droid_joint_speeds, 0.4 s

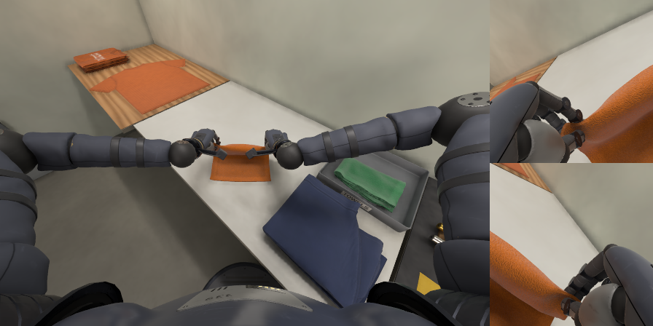R joints 98 32 -123 116 18 -66 113, 575 -88 92, 35 6 -93, 93 5 35, 0, tips 14 44 122, 16 59 126, 4 56 125, -12 50 122, -28 52 109. L joints 88 44 -112 116 14 -58 98, 579 122 91, 35 -10 -93, -93 13 -36, 0, tips 20 -47 122, 29 -60 127, 4 -53 124, -12 -51 122, -27 -52 110. Torso joints 659. Base. Head 0 52. Camera 126 0 564, 62 0 -78, 0 -100 0

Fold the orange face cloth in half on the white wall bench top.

[-0.07, -0.05, 0.01, -0.20, 0.05, 0.15, -0.06, 1.00, 0.000, 0.000, 0.000, 0.000, 0.000, 0.000, 0.000, 0.000, 0.000, 0.000, 0.000, 0.000, 0.000, 0.000, 0.000, -0.04, -0.08, 0.01, -0.21, 0.09, 0.13, -0.05, 1.00, 0.000, 0.000, 0.000, 0.000, 0.000, 0.000, 0.000, 0.000, 0.000, 0.000, 0.000, 0.000, 0.000, 0.000, 0.000, 0.000, 0.000, 0.000, 0.000, 0.00, 0.00]
